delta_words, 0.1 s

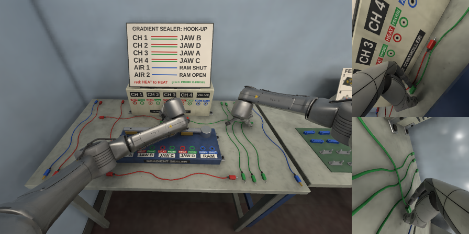R 413 569 598, 64 77 -4, 6 0 100, 14, tips 15 29 135, 16 71 135, 7 47 80, -11 44 71. L -75 566 599, -45 89 4, -9 0 -100, 14, tips 15 -29 134, 17 -72 135, 7 -47 81, -11 -43 71. Base. Head 0 41. Camera 584, 0 66 75, 100 0 0

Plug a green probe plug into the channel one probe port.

R down 2 tipaway 0 open 1t500500500i500501500m500500501r500500501 L away 1 tipaway 0 open 1t500500500i500500500m500500500r500500500 B500500500
